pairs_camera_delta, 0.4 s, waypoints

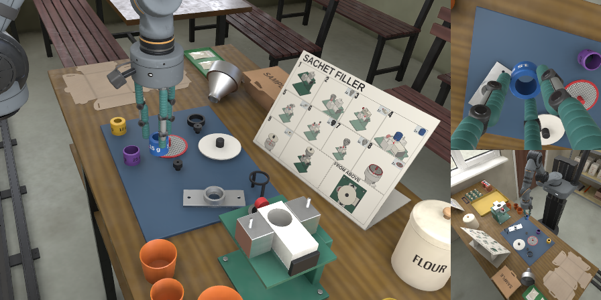R -144 -34 891, -8 79 61, -99 -14 5, 40. Base. Camera 710, 7 -80 -60

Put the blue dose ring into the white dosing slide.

position x=+108 y=+28 z=-101 rotation rx=-0.4 ry=+1.2 rz=+0.8 grip=-9 | base forward=+0 left=+0 turn_left=+0.0
